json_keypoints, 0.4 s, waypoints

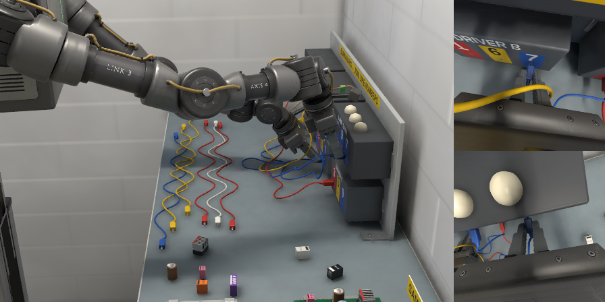R 745 -71 193, 37 4 -93, -10 -99 -9, 13. L 763 198 56, 63 4 -77, -10 -99 -14, 13. Base. Camera 331 -1410 813, 10 91 -41, 99 -12 -2
{"right": {"points": [700.4, -76.0, 304.3, 746.9, -54.6, 194.5, 743.6, -87.2, 191.7]}, "left": {"points": [686.7, 193.0, 148.7, 761.2, 181.8, 53.9, 764.5, 214.2, 58.3]}, "base": [0.0, 0.0, 0.000]}

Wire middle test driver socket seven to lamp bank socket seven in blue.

{"right": {"points": [718.1, -77.9, 302.5, 765.2, -62.8, 192.8, 763.2, -82.6, 191.0]}, "left": {"points": [695.2, 191.0, 155.7, 770.7, 186.0, 61.9, 772.6, 205.7, 64.6]}, "base": [-0.4, 0.0, 0.000]}
